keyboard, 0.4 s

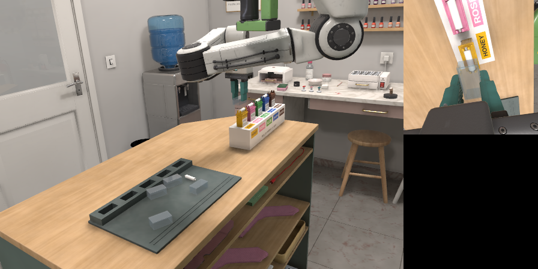R 125 325 1262, 0 100 0, 79 0 -62, 28. Base. Camera 531, -2 35 94, 100 6 0

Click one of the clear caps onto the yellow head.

> d6 f13 w7 q4 x28
